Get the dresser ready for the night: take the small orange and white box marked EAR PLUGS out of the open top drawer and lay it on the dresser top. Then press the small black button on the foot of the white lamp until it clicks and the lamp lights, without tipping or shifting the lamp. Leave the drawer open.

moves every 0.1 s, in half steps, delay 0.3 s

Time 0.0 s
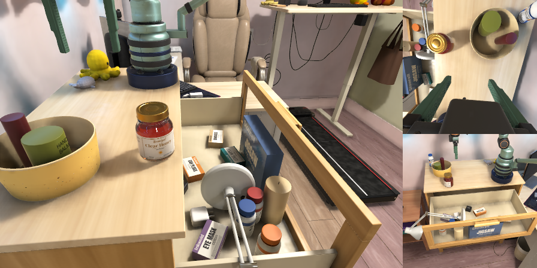C533 R450527355500600499401500489080

hold
R513510505
R534524511502498501500
R556538517504496500500
R572548526504494500500
R581554529504494501500
R585558531504494501500
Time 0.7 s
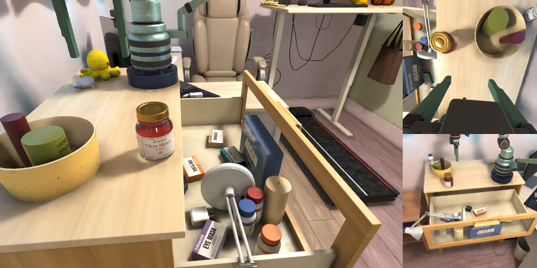C533 R459533358500600501401500487080

R584560533506494502500
R581558534504494501500
R581558536503494503500
R581560536503494503500
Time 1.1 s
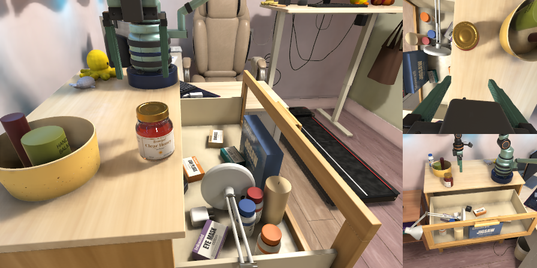C533 R478546365499600505402500482080

R579562535501494503500
R576564536501494503500
R569570538501494503500
R559578536501494503500
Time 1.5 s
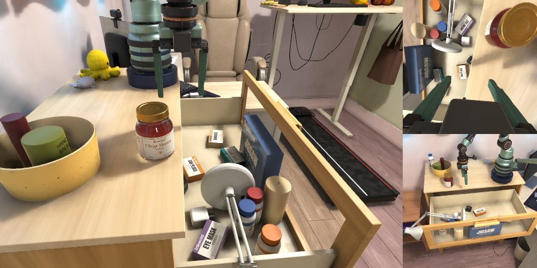C533 R493557372497600506402498478080

R544586536501494503500
R525596535501494503500
R509602531501494503500
R498602532501494503500
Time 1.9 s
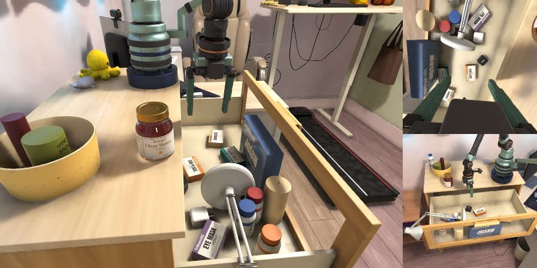C533 R507574381494599508404496474080

R490602531502494501500
R485602533502494501500
R479600533502494501500
R475598531502494501500
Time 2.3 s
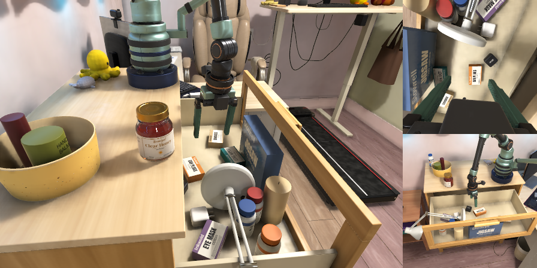C533 R507600390492599510405495469080

R469588529500494500500
R466574526501494498500
R467558519501496498500
R469542514501496498500
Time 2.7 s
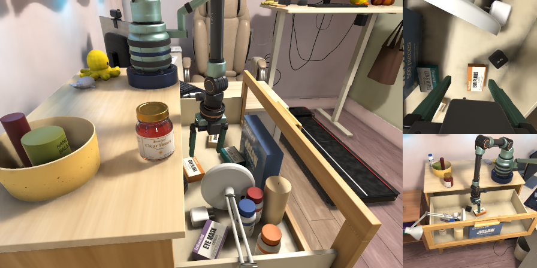C533 R501621396491599510407495465080

R480524507
R492510503
hold
hold
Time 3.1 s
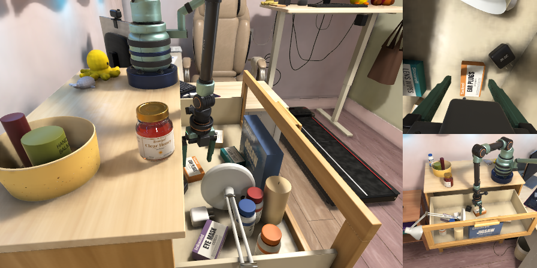C533 R496628399491599511407496462080

R499500502
R491512512
R483526521
R486538518500498500500
R491544512500498500497
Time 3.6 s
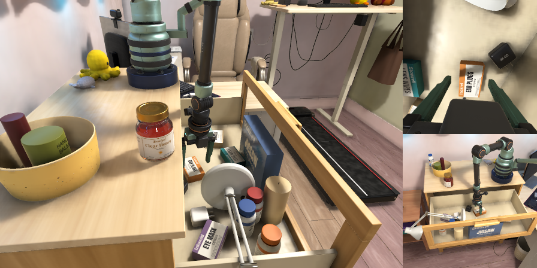C533 R495629399491599511407496462080

R495540507
R498532506
R499518502500500500497
hold
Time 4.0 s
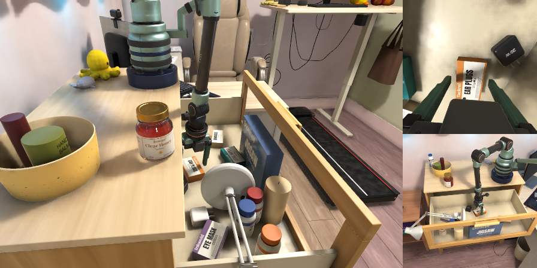C533 R493638403491599511408496462078

R500498500500500500497
R500498500
R500500500500500500497
hold
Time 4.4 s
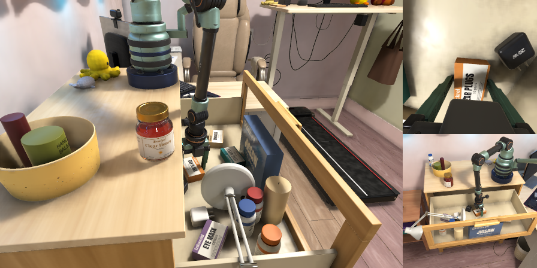C533 R493641403491599511408496462071

R500500500500500500497
hold
R500500500500500500497
hold
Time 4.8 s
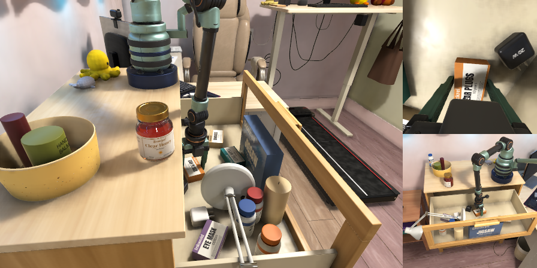C533 R493641403491599511408496462065

R500500500500500500497
hold
R500500500500500500497
hold
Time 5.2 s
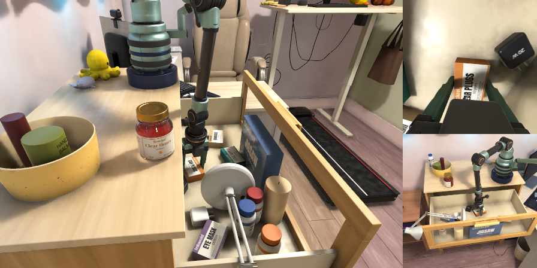C533 R493641403491599511408496462061

hold
hold
R500500500500500500497
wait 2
R501474498
R506448496
R526434495499504502500
R546430497497510503500
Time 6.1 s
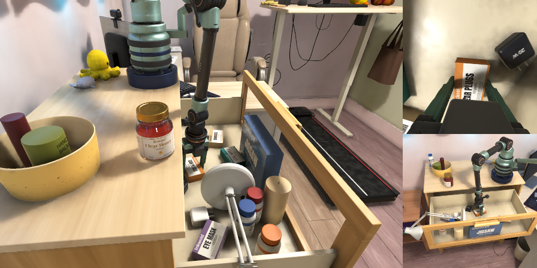C533 R493639403491599511408496462060

R548418493497512503500
R537406488499514504500
R523398485499514504500
R512394485499514502500
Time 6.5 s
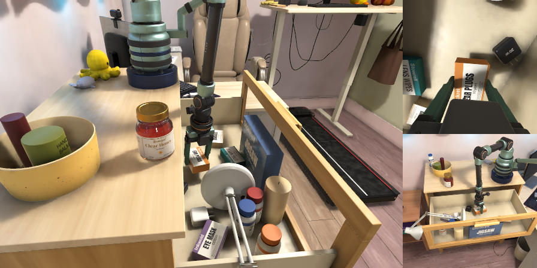C533 R500625402491599510406494466060

R506392485499514502500
R501392486499514502500
R497392486499514502500
R492394486499514502500
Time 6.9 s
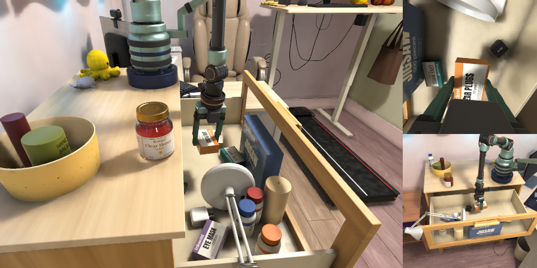C533 R504602400490599510403493476060

R482396486500514500500
R465402484500514500500
R442420484501516498500
R421438482501516498500
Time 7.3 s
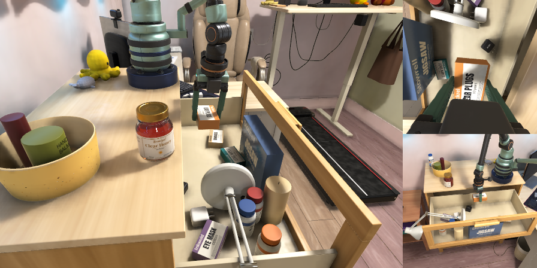C533 R503579397491599510401492486060

R408456483503516499500
R403470486505516498500
R411488491503514497500
R428502493503510497500
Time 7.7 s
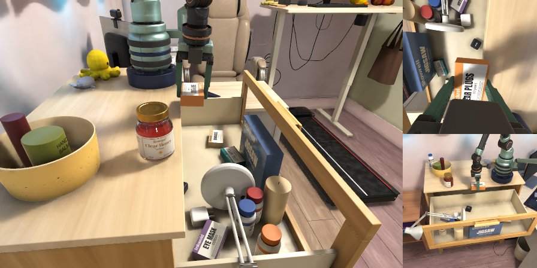C533 R489562393494599511400494498060

R455518495503506499500
R479528498501504498500
R496522500500502500500
R500508500
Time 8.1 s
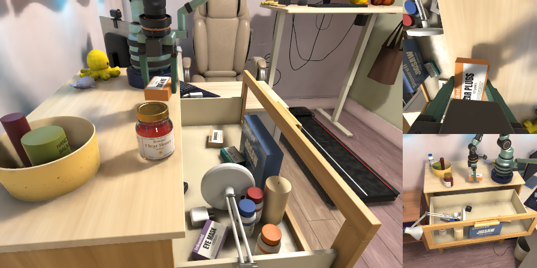C533 R470561390497599514400496507060

hold
hold
R502516501
R500532500
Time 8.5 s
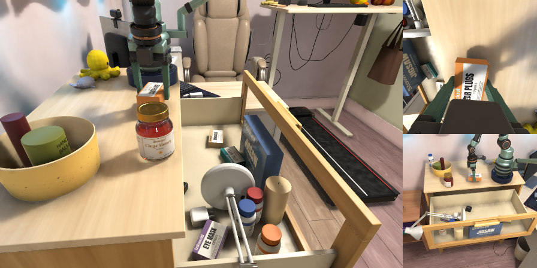C533 R468564390497599514400496508060

R500532500
R500524500500500500520
R500512500
hold
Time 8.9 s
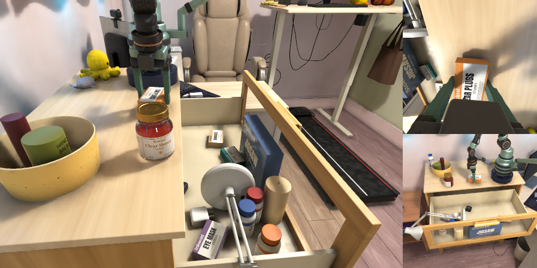C533 R469569390497599514400496508060

hold
R500500500
hold
hold
R500470500
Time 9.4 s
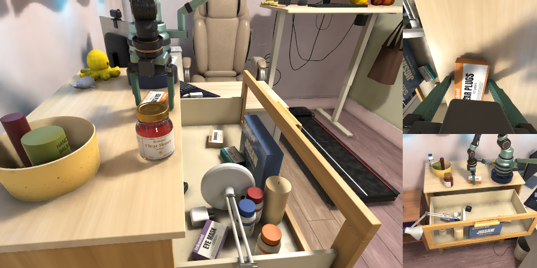C533 R469571390497599514400496508080

R501438498500498500460
R508418497498492499460
R515416495498486499460
R525440490497474497500
R534472485495466496500
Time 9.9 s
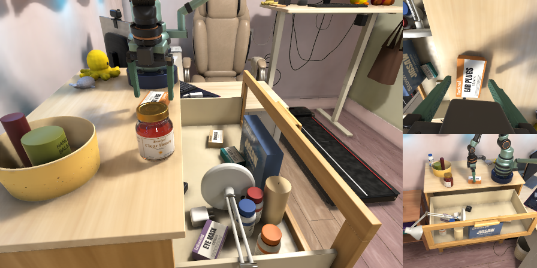C533 R470557390497599513400496504080

R537496482495462496500
R538506480493462495466
R540514481493462495500
R539518483493464495500
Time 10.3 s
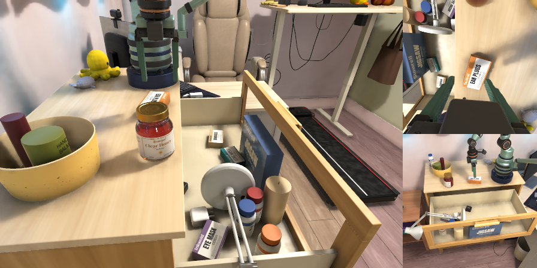C533 R476552387497600509401499483040

R539522483493464495500
R540522481493462495500
R541524482495462496500
R541526482493464495500
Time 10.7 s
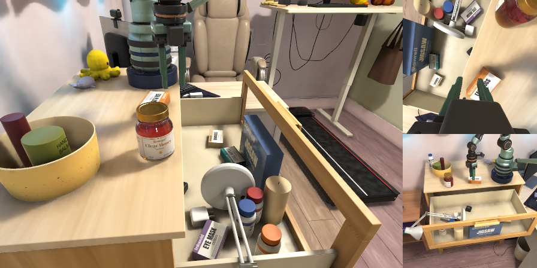C533 R486556383499600503412500453032

R541528482493464495500
R543528482493462497500
R543530484493462497500
R543530484493464497500
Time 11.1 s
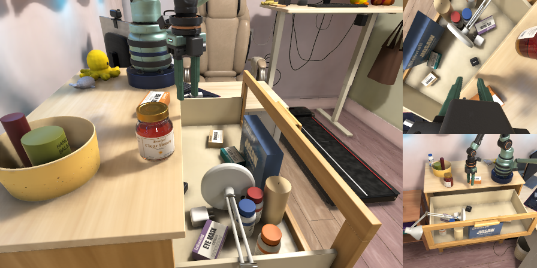C533 R494561379501600499426500433032

R543530482493464497500
R543532482493462497500
R543534484491462496500
R544536485491464496500
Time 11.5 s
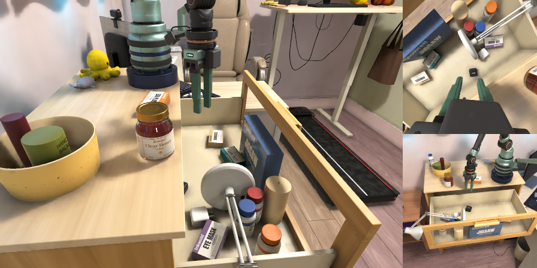C533 R505569375504600494451497413032

R544540485493464497500
R545544483492464499500
R545554483492464499500
R546564481492464499500
